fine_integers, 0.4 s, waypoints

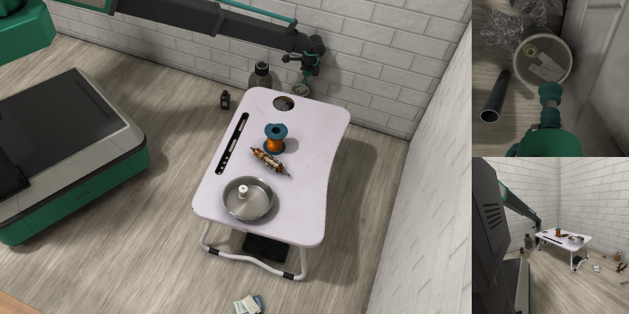R 910 -367 179, 6 15 -99, 64 76 15, 40. Camera -116 -1179 1311, 40 48 -78, 77 -64 0
90999,-36707,17923,10669,29406,2506,4000

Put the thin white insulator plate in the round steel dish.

91218,-36126,14299,10667,29408,2508,0
